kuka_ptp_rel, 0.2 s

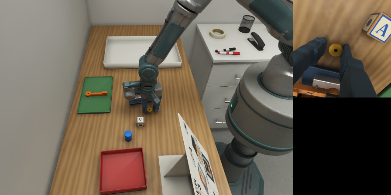R joints -25 51 104 0 25 77, 518 232 13, 0 1 -100, 79 62 1, 33. Torso joints 252. Base. Camera 282 788 736, 27 -63 -73, -91 -42 3

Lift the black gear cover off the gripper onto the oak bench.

PTP_REL {A1 0.03, A2 -0.46, A3 0.03, A4 0.00, A5 0.42, A6 -0.03}
